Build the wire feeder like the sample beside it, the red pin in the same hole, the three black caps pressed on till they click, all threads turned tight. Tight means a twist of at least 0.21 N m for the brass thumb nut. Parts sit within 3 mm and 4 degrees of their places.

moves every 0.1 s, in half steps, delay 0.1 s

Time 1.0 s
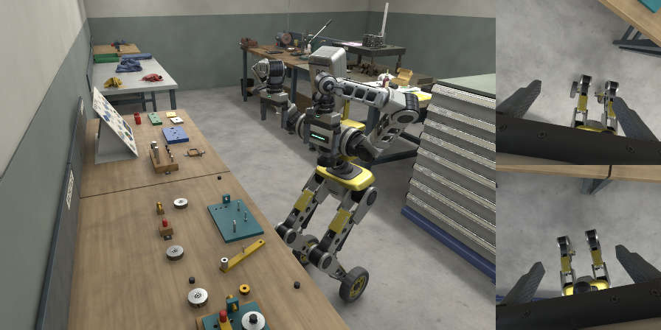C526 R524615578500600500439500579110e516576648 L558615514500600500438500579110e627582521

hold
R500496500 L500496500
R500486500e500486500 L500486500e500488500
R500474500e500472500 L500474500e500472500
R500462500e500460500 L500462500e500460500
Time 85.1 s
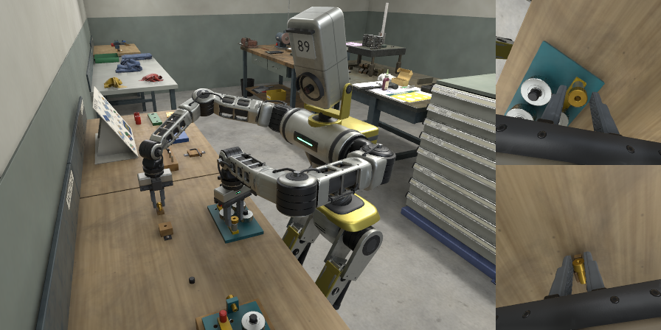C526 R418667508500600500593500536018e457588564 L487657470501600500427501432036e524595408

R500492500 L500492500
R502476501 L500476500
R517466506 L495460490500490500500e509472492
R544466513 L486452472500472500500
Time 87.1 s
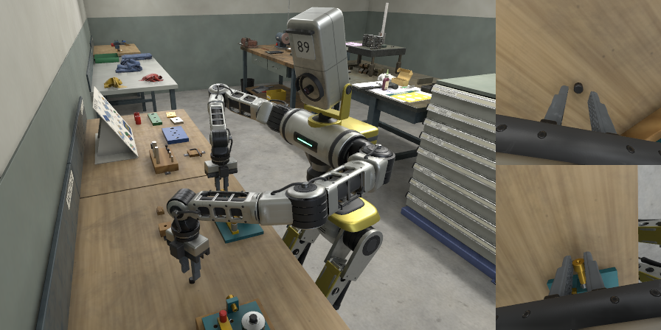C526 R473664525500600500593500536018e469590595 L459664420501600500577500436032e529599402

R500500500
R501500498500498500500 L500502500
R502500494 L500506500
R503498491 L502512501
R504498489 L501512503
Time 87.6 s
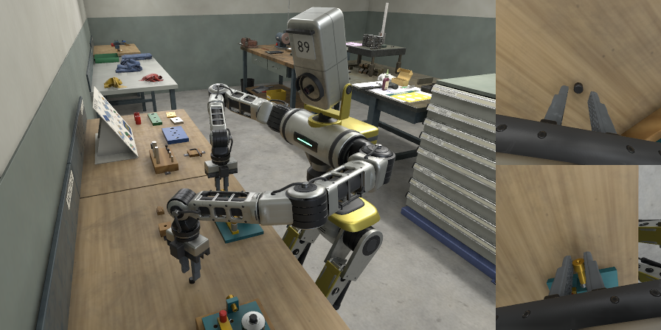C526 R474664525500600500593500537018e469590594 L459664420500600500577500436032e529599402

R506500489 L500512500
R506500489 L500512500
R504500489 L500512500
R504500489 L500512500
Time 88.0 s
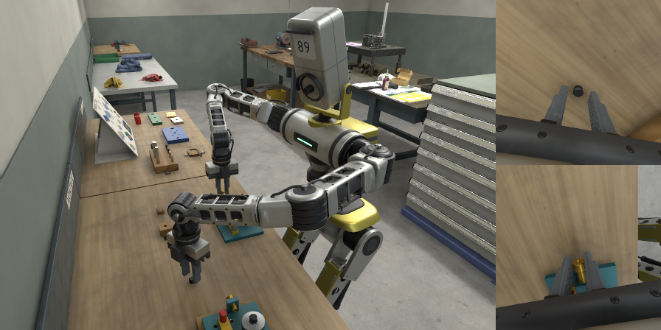C526 R475664522500600500593500537018e467589591 L460667420500600500577500436032e528600402

R504500489 L500512500
R504500489 L500512500
R504500489 L500510500
R504500489
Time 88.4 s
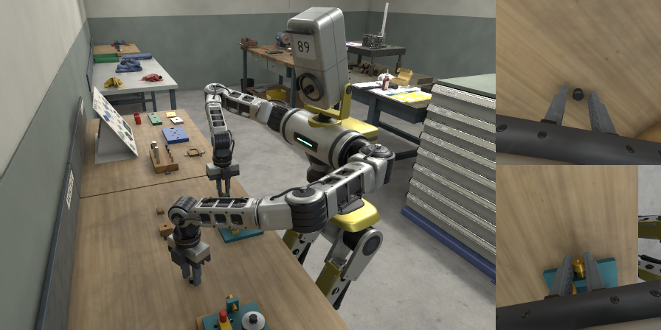C526 R475664520500600500593500536018e465588588 L460670420500600500577500436032e528602403

R504498489
R503498491
R503500492
R502500494
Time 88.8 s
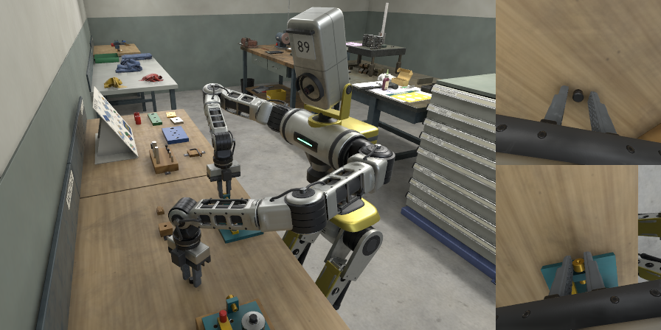C526 R476664517500600500593500537018e464588585 L460670420500600500577500436032e528602403

hold
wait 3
R500500500500500500500
hold
L500500500
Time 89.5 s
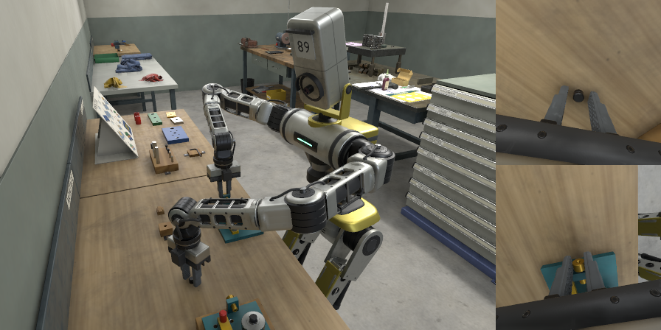C526 R476664517500600500593500536018e464588585 L460670420500600500577500436032e528602403

hold
R501500498500500500510 L500500500500500500468
R501500498500500500509
hold
hold
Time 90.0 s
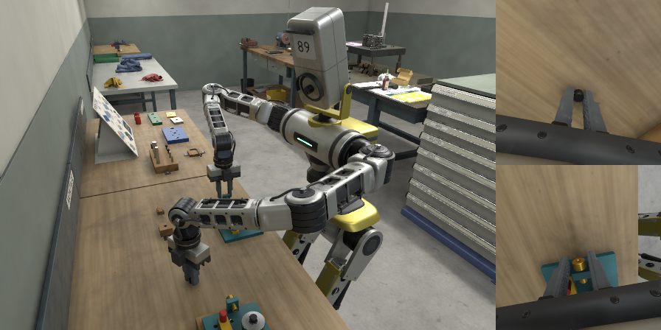C526 R476664517500600500593500536027e464588585 L460670420500600500577500436015e528602403

R500498500 L500498500
R500484500 L501482503
R500466500500498500500 L503466510
R493452508500494500500 L510454533
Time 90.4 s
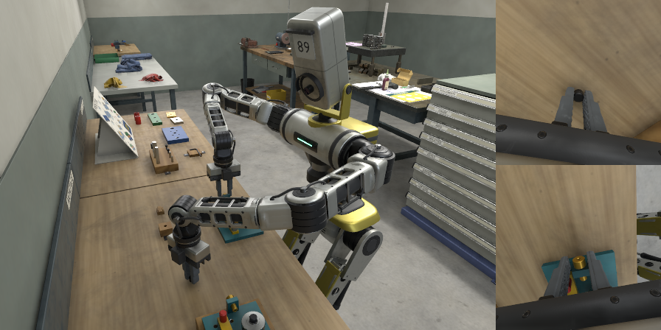C526 R476662517500600501593500536027e464587585 L460667420500600500577500436015e528601403

R484450522500490500500 L519452561
R471472549498480499500 L527462587
R462500574500468500505 L532480604e492480512
R469518591500464500500 L534488611e482484521
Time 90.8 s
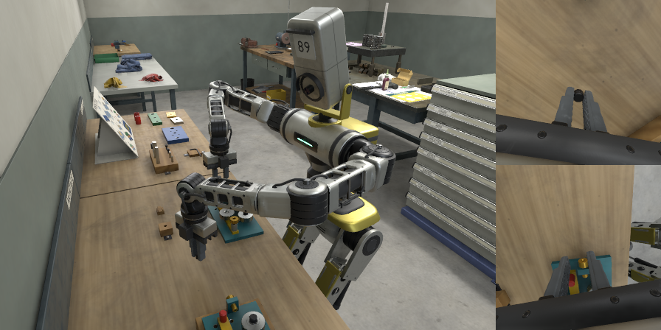C526 R472654524500600500588500547027e469587593 L464659435500600500577500436015e529597402

R482522595500462500500 L534488611e478484528
R494524597500460500500 L535486609
R498524599502460501500 L535488609
R498524599502462501500 L532488610
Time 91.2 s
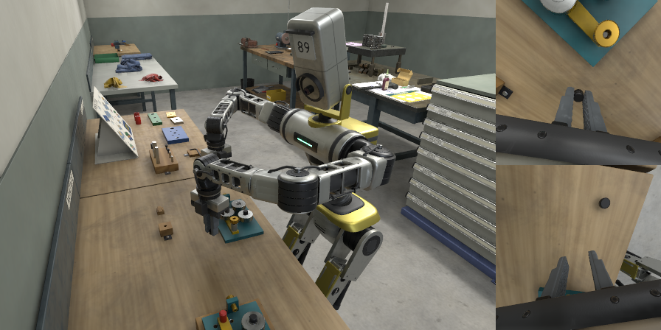C526 R468659545500600499572500569032e486599612 L471656458500600500577500436015e524593408

R498522592502464501500 L533488608
R498518573502470501500e578542524 L532488604
R500512549502480501500 L528490592
R499506523500490500500 L519502561
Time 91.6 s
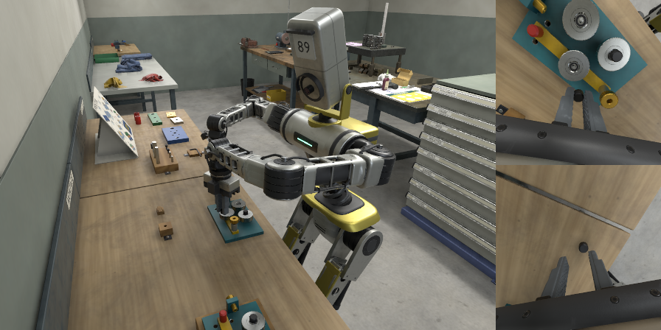C526 R468663563500600500553500585032e509612622 L479654483500600500577500436015e516591422

R499502508 L511514531
L504514512
hold
hold
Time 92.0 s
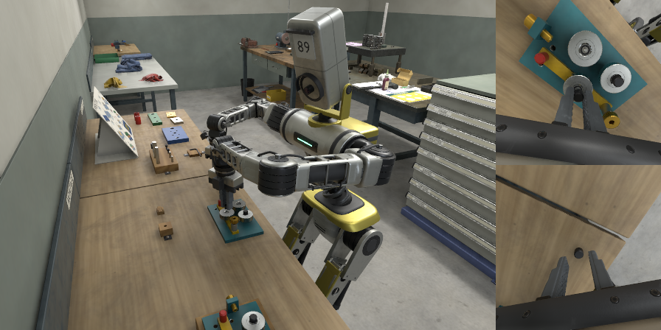C526 R468663564500600500552500586032e510612622 L480656487500600500577500436015e514592425

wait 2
R500504500 L498504499499500502500
R500508500 L499506497
R500510500 L501510498
R500510500 L500510500
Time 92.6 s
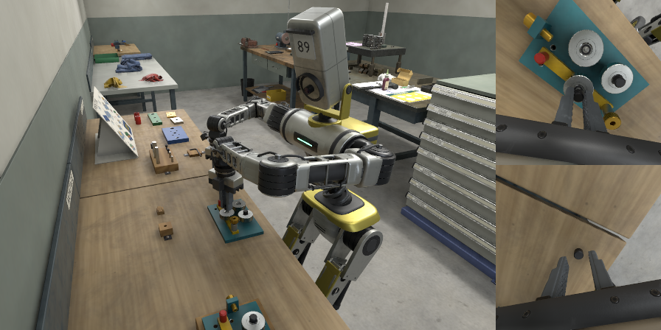C526 R468665564500600500552500586032e510612622 L480657487500600500577500436015e514593424

R500510500 L500510500
R500510500 L500510500e499498502
R500510500 L500510500
R500512500 L500510500
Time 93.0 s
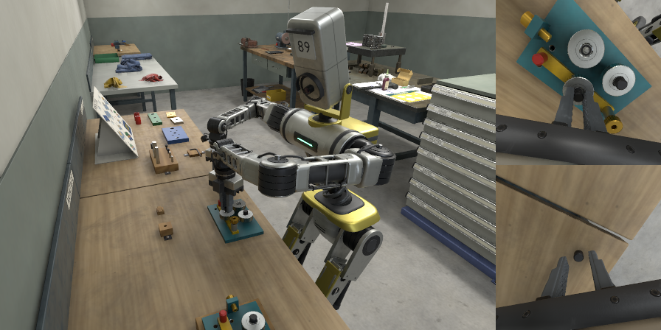C526 R468667564500600500552500586032e510611622 L480658487500600500577500436015e514593424

R500510500 L500506500
R500510500
R500510500
R500510500
